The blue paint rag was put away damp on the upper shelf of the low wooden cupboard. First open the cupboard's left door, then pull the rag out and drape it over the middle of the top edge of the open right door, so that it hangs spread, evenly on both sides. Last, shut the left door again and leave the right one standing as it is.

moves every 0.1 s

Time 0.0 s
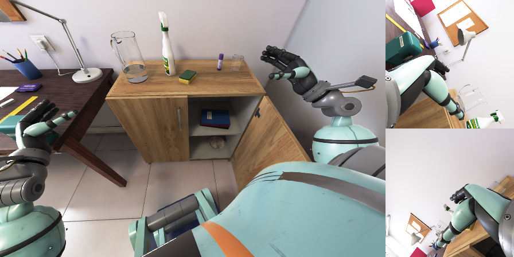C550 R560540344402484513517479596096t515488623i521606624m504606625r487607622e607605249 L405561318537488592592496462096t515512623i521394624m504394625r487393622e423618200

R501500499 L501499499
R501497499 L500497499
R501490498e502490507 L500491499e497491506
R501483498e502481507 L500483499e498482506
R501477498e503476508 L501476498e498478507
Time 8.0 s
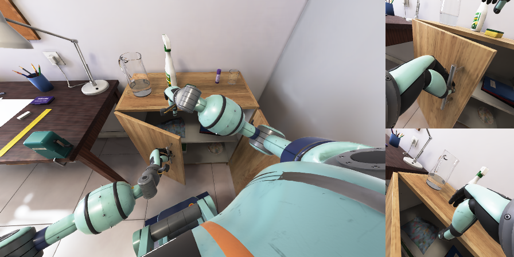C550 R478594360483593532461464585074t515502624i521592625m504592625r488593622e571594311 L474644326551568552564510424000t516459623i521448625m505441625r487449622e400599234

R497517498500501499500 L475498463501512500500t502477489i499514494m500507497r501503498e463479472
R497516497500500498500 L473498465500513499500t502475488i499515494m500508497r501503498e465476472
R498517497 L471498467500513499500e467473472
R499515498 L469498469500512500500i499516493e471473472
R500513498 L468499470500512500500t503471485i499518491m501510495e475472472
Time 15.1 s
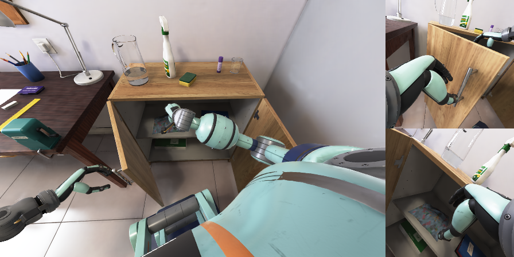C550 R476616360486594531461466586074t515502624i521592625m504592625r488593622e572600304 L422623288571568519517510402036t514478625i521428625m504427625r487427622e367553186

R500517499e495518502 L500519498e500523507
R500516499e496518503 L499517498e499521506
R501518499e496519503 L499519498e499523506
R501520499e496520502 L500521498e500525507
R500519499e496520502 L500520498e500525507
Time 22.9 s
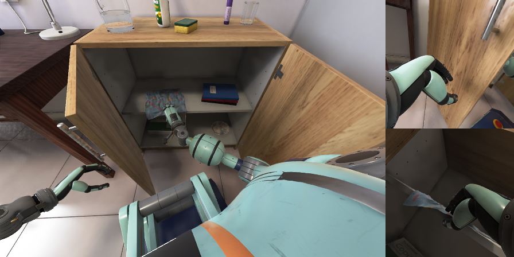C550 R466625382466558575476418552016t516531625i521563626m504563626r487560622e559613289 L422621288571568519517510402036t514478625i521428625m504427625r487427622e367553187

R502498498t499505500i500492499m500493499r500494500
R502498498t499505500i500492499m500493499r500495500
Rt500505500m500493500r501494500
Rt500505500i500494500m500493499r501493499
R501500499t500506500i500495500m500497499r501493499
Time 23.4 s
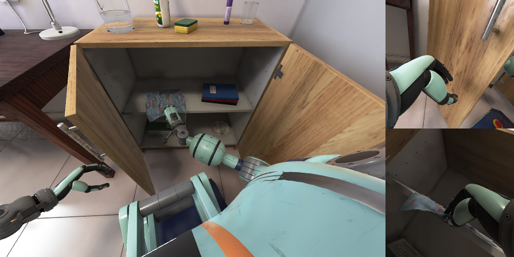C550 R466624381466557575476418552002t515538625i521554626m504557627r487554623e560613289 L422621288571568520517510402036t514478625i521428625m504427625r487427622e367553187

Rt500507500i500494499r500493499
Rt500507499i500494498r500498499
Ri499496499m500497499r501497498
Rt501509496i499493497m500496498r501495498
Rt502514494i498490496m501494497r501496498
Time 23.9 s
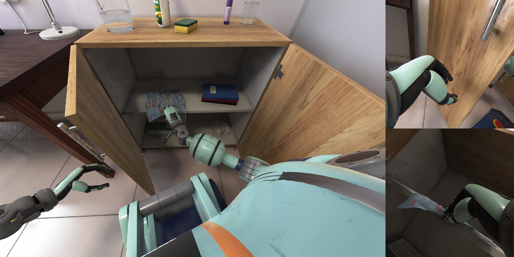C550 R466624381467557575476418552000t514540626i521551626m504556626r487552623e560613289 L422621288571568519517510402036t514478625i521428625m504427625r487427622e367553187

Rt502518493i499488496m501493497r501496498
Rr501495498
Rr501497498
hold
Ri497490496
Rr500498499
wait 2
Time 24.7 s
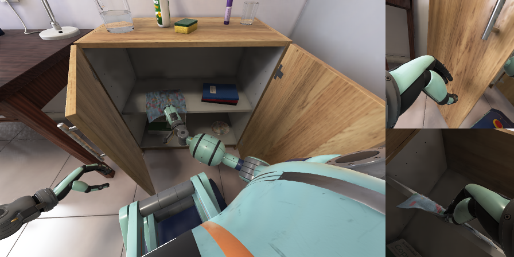C550 R466624381467557575476418552000t513541625i522551626m504554626r487551621e560613289 L422621288571568520517510402036t514478625i521428625m504427625r487427622e367553187

R504495496
R507486492499500501500
R509473489497500502500
R509463486494500503500e515494508
R509460483491499505500e515491512
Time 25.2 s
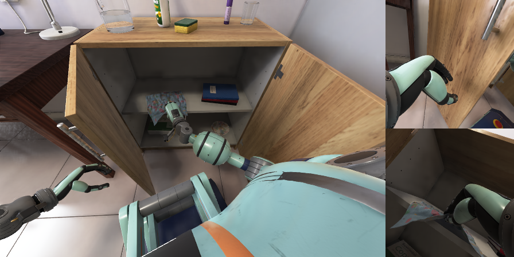C550 R469614377465560572478420556000t513541625i521551626m504553625r488550621e566612290 L422621288571568519517510402036t514478625i521428625m504427625r487427622e367553187

R508459482488499506500e512490513
R507459481487499507500e507490514
R506460480487499507500e504491515
R507460481487499506500e500491515
R508459482487499506500e497490516
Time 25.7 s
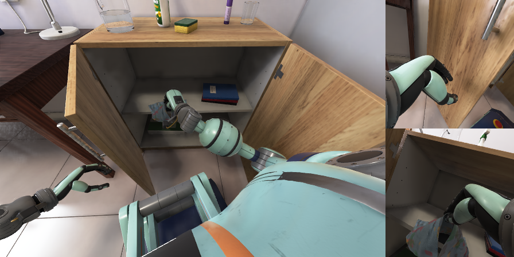C550 R473592365455571555486434574000t513541625i521551626m504553625r488550621e572607296 L422621288571568519517510402036t514478625i521428625m504427625r487427622e367553187

R507460481487499506500e494490516
R507460481487500507500e489490517
R507460482487500507500
R506463483488499506500
R505470486491499504500
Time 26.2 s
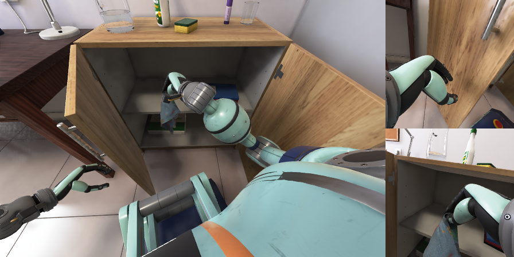C550 R476571355445576536492453588000t513541625i521551626m504553625r488550621e566601305 L422621288571568519517510402036t514478625i521428625m504427625r487427622e367553187

R504480490494500503500
R502489495496500502500
hold
hold
hold
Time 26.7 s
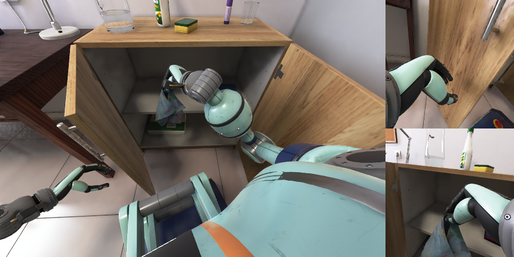C550 R477565352443576531493458591000t513541625i521551626m504553625r488550621e563600307 L422621288571568519517510402036t514478625i521428625m504427625r487427622e367553187

hold
hold
hold
R500500500
hold
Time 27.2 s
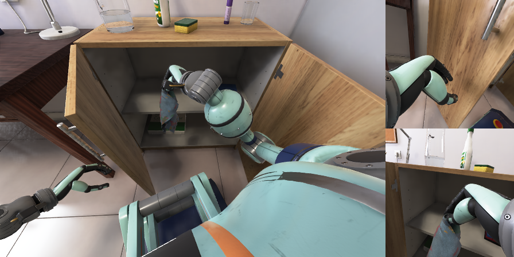C550 R477566352443576531493458591000t513541625i521551626m504553625r488550621e563600307 L422621288571568519517510402036t514478625i521428625m504427625r487427622e367553187

hold
hold
hold
hold
hold
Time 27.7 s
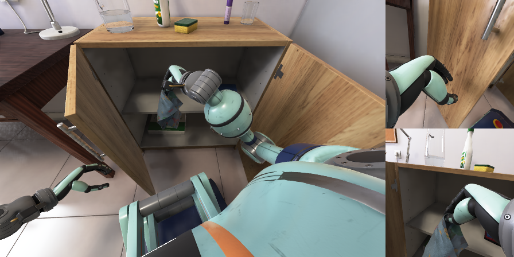C550 R477566352443576531493458591000t513541625i521551626m504553625r488550621e563600307 L422621288571568519517510402036t514478625i521428625m504427625r487427622e367553187

R501498499 L500499499
R501496499e501496501 L500497499e500501505
R500493499e501492500 L500494498e500497505
R500489499e500490500 L500491498e500494505
R500487499e500488499 L500487499e500491506
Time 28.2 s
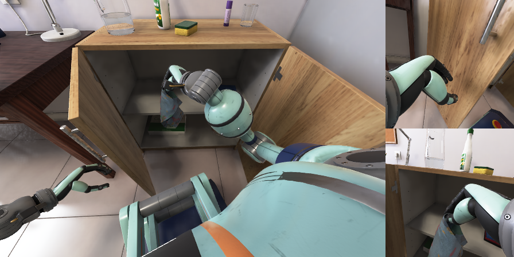C550 R477566352443576531493458591000t513541625i521551626m504553625r488550621e564599308 L422621288571568519517510402036t514478625i521428625m504427625r487427622e367552187

R500484499e500484499 L500484499e500488506
R500480499e500481499 L500481499e500485506
R501478499e499479500 L500479499e500483506
R501475499e498478502 L500476499e499480506
R500473499e496477503 L500474499e499479505
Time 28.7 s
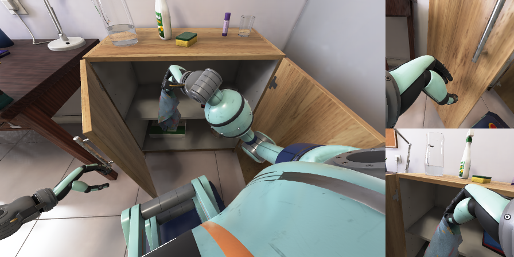C550 R477566352443576531493458591000t513541625i521551626m504553625r488550621e564598308 L422621288571568519517510402036t514478625i521428625m504427625r487427622e367551187

R500475499e497478502 L500476498e499481505
R500478499e499480500 L499479499e499483506
R501479499e499480500 L499479499e499483506
R501480499e500480500 L500480498e499484506
R500479499e500480500 L500481498e500484506
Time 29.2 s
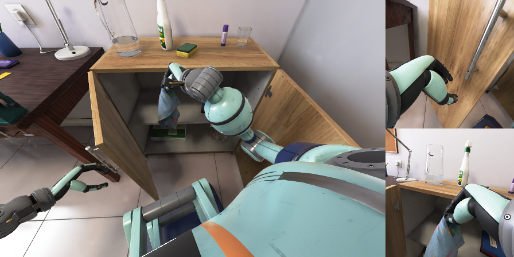C550 R477564352443576531493458591000t513541625i521551626m504553625r488550621e563599308 L422619288571568519517510402036t514478625i521428625m504427625r487427622e367551186

R500478499e499479500 L500480499e500484506
R500479499e500480499 L500480499e500484507
R501479499e500480499 L500480498e499484507
R501478499e499479500 L500478499e499482506
R500479499e499479500 L500479499e499483506
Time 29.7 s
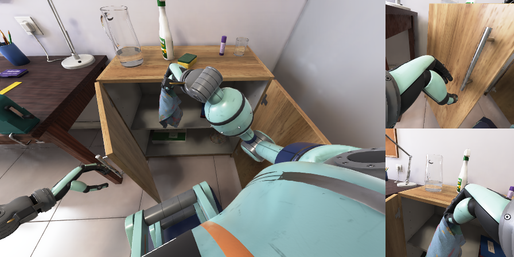C550 R477564352443576531493458591000t513541625i521551626m504553625r488550621e563598308 L422620288571568519517510402036t514478625i521428625m504427625r487427622e367550186

R500478499e499479501 L500479498e499483506
R500478499e499480501 L500480498e499484506
R501479499e499480500 L499480499e499485507
R501480499e499481499 L499481499e500485507
R500481499e500481499 L500481498e500485507
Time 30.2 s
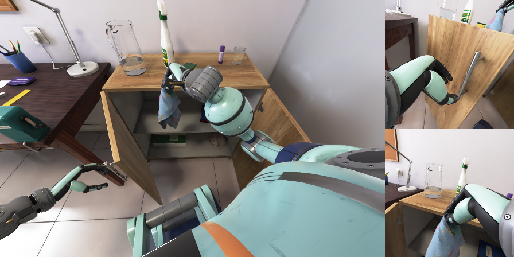C550 R478564352443576531493458591000t513541625i521551626m504553625r488550621e563599308 L422619288571568519517510402036t514478625i521428625m504427625r487427622e367551186

R500478498e499479501 L500479498e499484507
R500479498e499479501 L500480498e499484507
R500480499e499480500 L500481499e499485507
R501481499e499481499 L500482499e500486507
R501479499e499480500 L500480498e499485507
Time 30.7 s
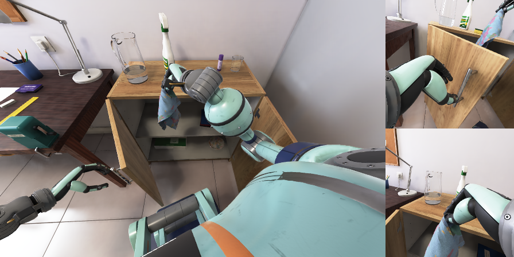C550 R477564352443576531493458591000t513541625i521551626m504553625r488550621e563599307 L422620288571568520517510402036t514478625i521428625m504427625r487427622e367551186

R500479499e499480500 L500480498e499485507
R500479499e499480500 L500480498e499485507
R500479498e499480500 L500480498e499484508
R501479498e499479501 L499480499e499484508
R501479499e499480501 L499480499e499485507
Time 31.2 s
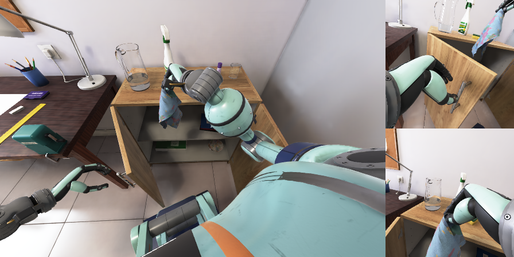C550 R478564352443576531493458591000t513541625i521551626m504553625r488550621e564599307 L422620288571568520517510402036t514478625i521428625m504427625r487427622e367551185

R500479499e498480501 L500481498e499486507
R500479499e498480501 L500481498e499485507
R500481499e499481500 L500481498e499486508
R501481499e499481500 L500481498e499486508
R501480498e499481501 L500481498e499486508
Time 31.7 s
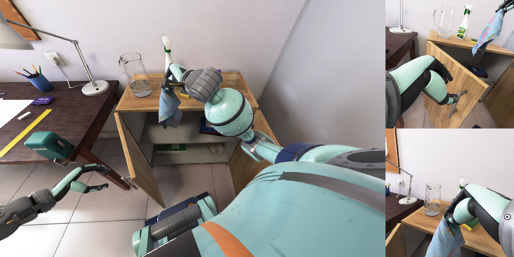C550 R478564352443576531493458591000t513541625i521551626m504553625r488550621e564599307 L422620287571568519517510402036t514478625i521428625m504427625r487427622e367551185

R501480498e499481501 L500482498e499487508
R500480499e498481500 L500482498e499487508
R500480499e499480500 L500482498e500486508
R500482498e500480499 L499483498e500487508
R501485498e502482497 L499485498e500489508
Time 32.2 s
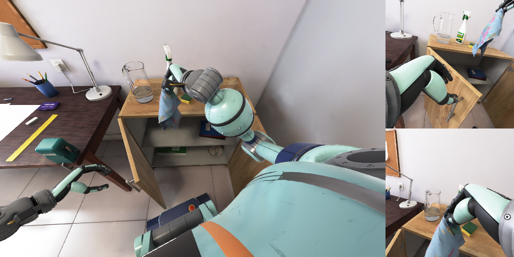C550 R478565351443576531493458591000t513541625i521551626m504553625r488550621e564599307 L422620287571568519517510402036t514478625i521428625m504427625r487427622e367551185

R501488499e501487498 L500489498e500493509
R500492499e499491500 L500493498
R500496499 L500497498
hold
L500499498
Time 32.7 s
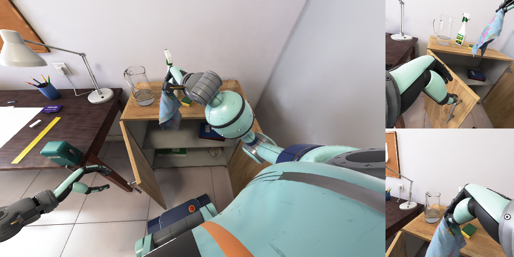C550 R478566351443576531493458591000t513541625i521551626m504553625r488550621e565600306 L422622287571568519517510402036t514478625i521428625m504427625r487427622e367553185

hold
hold
hold
hold
hold
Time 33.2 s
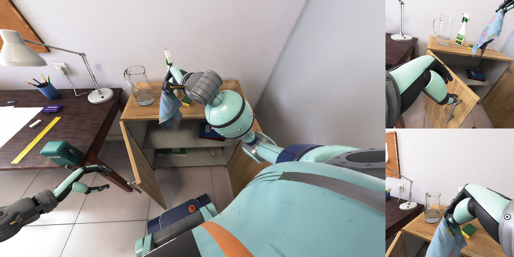C550 R478566351443576531493458591000t513541625i521551626m504553625r488550621e565600306 L422621287571568519517510402036t514478625i521428625m504427625r487427622e367552185

hold
hold
hold
hold
hold
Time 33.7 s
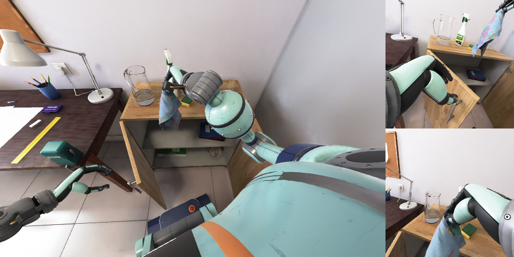C550 R478566351443576531493458591000t513541625i521551626m504553625r488550621e565600306 L422621287571568519517510402036t514478625i521428625m504427625r487427622e367552185

hold
hold
hold
hold
hold
hold
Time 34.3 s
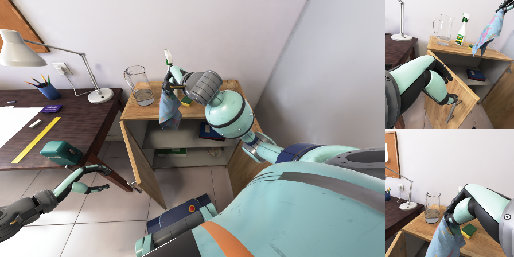C550 R478566351443576531493458591000t513541625i521551626m504553625r488550621e565600306 L422621287571568519517510402036t514478625i521428625m504427625r487427622e367552185

hold
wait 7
R502499499
R504499500
R507499502
R510499503
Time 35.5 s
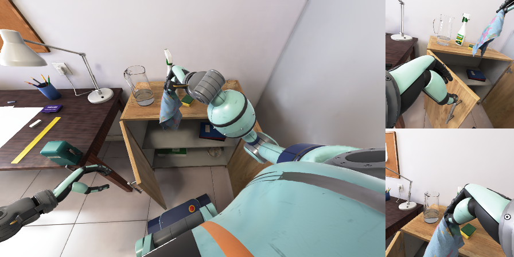C550 R480566353443576531493458591000t513541625i521551626m504553625r488550621e566600306 L422621287571568519517510402036t514478625i521428625m504427625r487427622e367552185

R515499506
R521499508
R527500511
R533500512500501500500
R538500513
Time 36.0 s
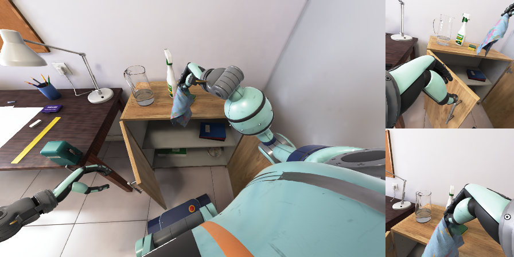C550 R492566358443576531493458591000t513541625i521551626m504553625r488550621e579598303 L422621287571568519517510402036t514478625i521428625m504427625r487427622e367552185

R541500513e538491490
R545500511
R547500509
R548500506501501500500
R549499503
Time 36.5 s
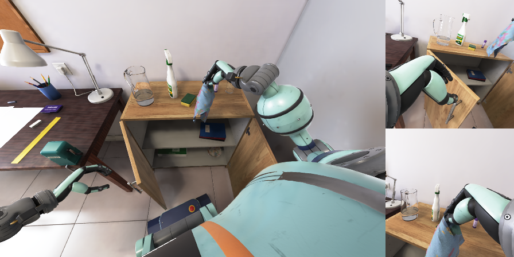C550 R516567364443576532494458590000t513541625i521551626m504553625r488550621e603593293 L422621287571568519517510402036t514478625i521428625m504427625r487427622e367552185

R549498498
R549498494
R549498490500500500500
R548498486500499500500e515499470
R546498482500498500500e509503470
